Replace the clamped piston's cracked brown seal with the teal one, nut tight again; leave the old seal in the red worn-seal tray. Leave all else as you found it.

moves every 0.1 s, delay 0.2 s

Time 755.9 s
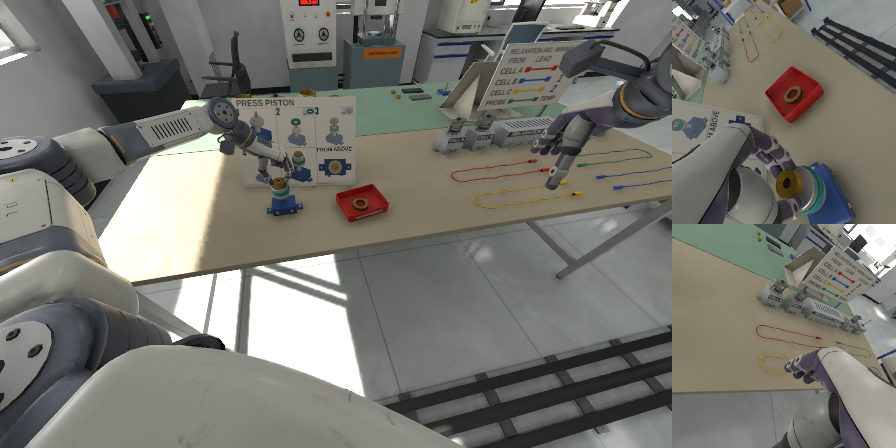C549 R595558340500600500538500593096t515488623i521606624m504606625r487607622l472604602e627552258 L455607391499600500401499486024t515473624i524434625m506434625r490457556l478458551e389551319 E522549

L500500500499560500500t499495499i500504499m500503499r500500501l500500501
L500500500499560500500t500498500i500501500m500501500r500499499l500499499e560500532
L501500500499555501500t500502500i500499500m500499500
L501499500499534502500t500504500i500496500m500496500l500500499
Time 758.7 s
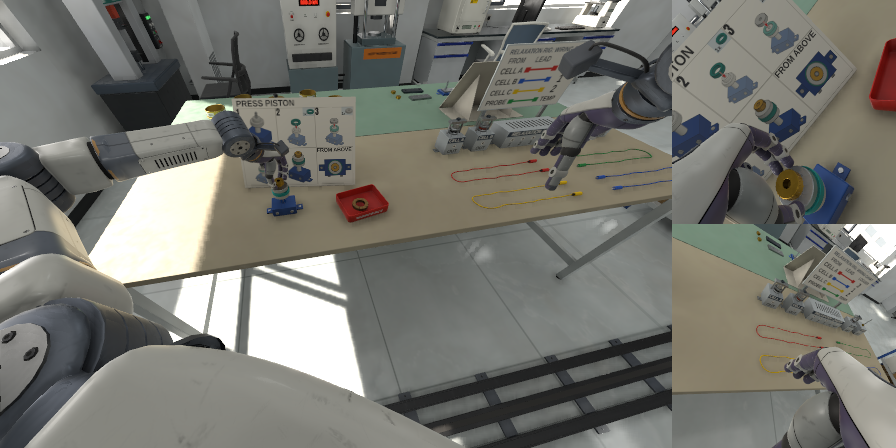C549 R595559340500600500538500593096t515488623i521606624m504606625r487607622l472604602e627552258 L454607390500600499480499402036t515479624i524427625m506427626r490459566l479461559e384550314 E522549

L501499501500440501500
L501500500500441501500
L500501500500441501500e546499531
L500501500499441501500
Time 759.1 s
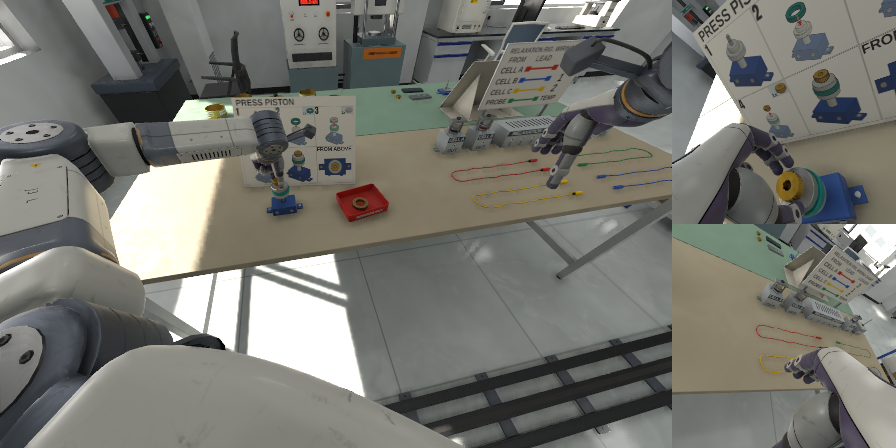C549 R595558340500600500538500593096t515488623i521606624m504606625r487607622l472604602e626552258 L455606391501600501556500417036t515479624i524427625m506427626r490459566l479461559e395548325 E522549

L500501499498440501500t500499500i500502500m500502500e546496523
Re501498498 L501501498498440500500t500495500i500505500m500506500e546485519
L501499499499440500500i500505500e545478515
L500499500500441501500t500496500i500504500m500504500e543479511
